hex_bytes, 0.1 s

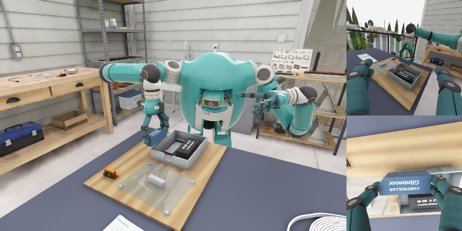R -71 354 688, 4 100 -5, 54 2 84, 97, tips 0 -58 146, 12 56 147, -12 57 147. L 279 224 703, -99 7 -10, -10 -5 99, 126, tips 0 75 145, 12 -74 147, -12 -74 147. Camera 454, 0 37 93, 100 0 0

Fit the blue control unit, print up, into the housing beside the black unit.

7748CD81A8247DB7D6588800800800800800800800800800800800800800800800000800800800800800800800800800
